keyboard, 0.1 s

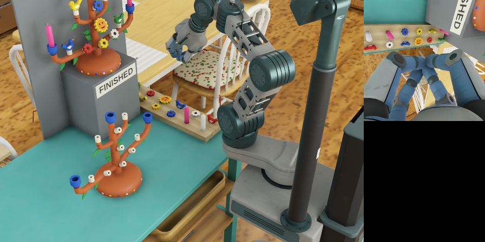R -18 887 1488, -35 86 38, -13 -44 89, 0, tips 0 -10 157, 15 0 157, 0 6 158, -15 0 157. Base. Camera 2072, -1 62 79, 100 1 0

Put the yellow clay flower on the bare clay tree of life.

> a2 f5 w2 q1
